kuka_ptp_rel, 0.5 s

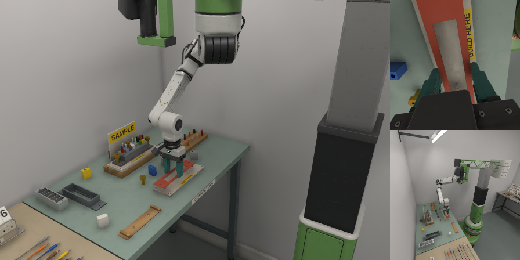R joints 53 79 -144 119 -134 53 -1, 536 -22 861, 0 0 -100, -100 2 0, 53. Torso joints 605. Base. Camera -170 939 1614, 48 -77 -43, -85 -53 -1

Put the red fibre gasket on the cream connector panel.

PTP_REL {A1 6.84, A2 -0.75, A3 0.11, A4 -2.75, A5 1.07, A6 -1.24, A7 -9.10}
GRIP(50.6)
